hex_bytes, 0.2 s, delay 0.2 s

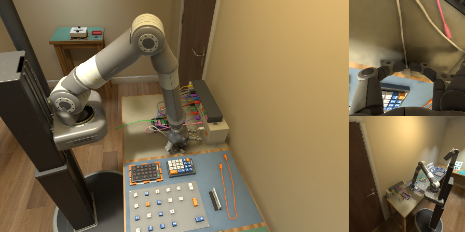R 87 906 721, 15 98 10, 83 -18 52, 9, tips 0 -17 158, 30 132 149, 0 15 160, -30 125 157. Base. Camera 1716, 4 68 73, 100 -7 0

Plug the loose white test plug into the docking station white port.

7FE81376680E7E38DCF0980080080080083F7D9800800800800800800800800800
